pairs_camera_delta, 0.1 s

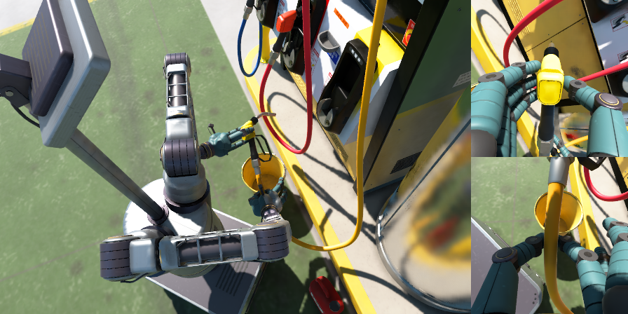R 146 199 1796, -6 -26 96, 94 -33 -3, 0, tips 0 -14 231, 37 124 232, 0 7 234, -37 124 232. L 60 -132 1796, 81 -39 45, 39 -22 -89, 48, tips 0 40 231, 37 -30 234, 0 -36 235, -37 -31 235. Camera 2184, -16 -47 -87

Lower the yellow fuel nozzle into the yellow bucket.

R: position x=-26 y=+2 z=-35 rotation rx=-3.8 ry=-1.4 rz=+2.0 thumb thumb_x=+0 thumb_y=+22 thumb_z=-11 index index_x=+0 index_y=+0 index_z=+0 middle middle_x=+0 middle_y=-33 middle_z=-19 ring ring_x=+0 ring_y=+1 ring_z=+0 | L: position x=-18 y=-4 z=+10 rotation rx=-7.0 ry=-1.5 rz=+2.1 grip=-15 thumb thumb_x=+0 thumb_y=-21 thumb_z=-6 index index_x=+0 index_y=+11 index_z=-3 middle middle_x=+0 middle_y=+14 middle_z=-4 ring ring_x=+0 ring_y=+15 ring_z=-5
